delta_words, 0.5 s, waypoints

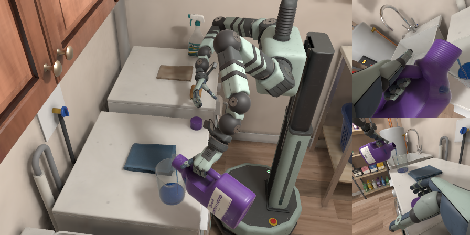R 143 948 1265, 51 52 -68, -79 -2 -61, 79, tips 13 -7 104, 18 84 105, 3 85 105, -11 85 102. L 75 857 736, -7 100 0, 70 5 72, 0, tips 57 -80 66, 18 -29 55, 5 -27 50, -10 -26 49. Camera 1068, 0 64 77, 100 0 0

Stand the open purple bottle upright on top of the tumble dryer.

R right 1 away 1 tipaway 0 close 1t500500500i500501501m500500500r500500500 L right 2 up 7 tipnear 2 tipright 2t496499501i500499496m499495495r500496490
